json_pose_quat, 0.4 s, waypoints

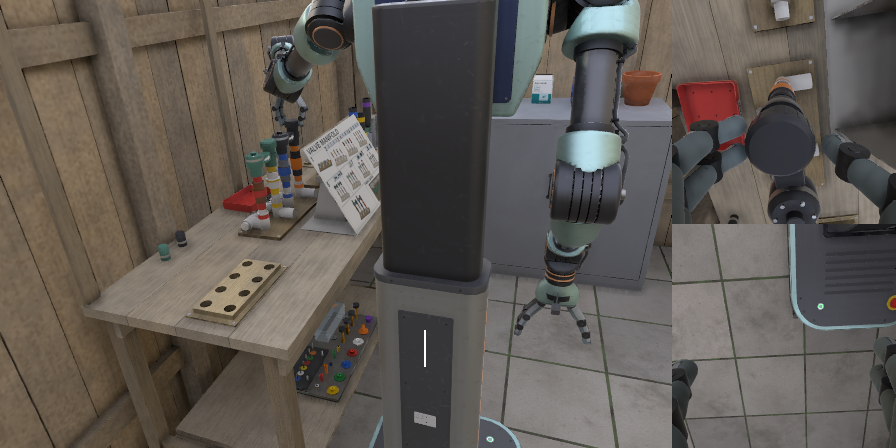R 119 -235 685, 0 0 -100, 0 100 0, 126, tips 0 -75 146, 12 74 147, -12 74 147. L 526 606 1068, 0 0 -100, -19 -98 0, 55, tips 0 37 145, 12 -36 146, -12 -35 146. Base. Camera -896 -161 1451, 82 37 -43, 37 -92 -8
{"right": {"position": [0.119, -0.235, 0.685], "rotation": [0.000, -0.001, 1.000, 0.000], "gripper": 0.126, "thumb": [0.000, -0.075, 0.146], "index": [0.012, 0.074, 0.147], "middle": [-0.012, 0.074, 0.147]}, "left": {"position": [0.526, 0.606, 1.068], "rotation": [0.001, -0.995, 0.097, 0.000], "gripper": 0.055, "thumb": [0.000, 0.037, 0.145], "index": [0.012, -0.036, 0.146], "middle": [-0.012, -0.035, 0.146]}, "base": [0.000, 0.000, 0.000]}

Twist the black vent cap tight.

{"right": {"position": [0.120, -0.235, 0.685]}, "left": {"position": [0.527, 0.607, 1.067], "rotation": [-0.001, -0.947, -0.321, 0.002], "thumb": [0.000, 0.038, 0.145], "middle": [-0.012, -0.036, 0.146]}}
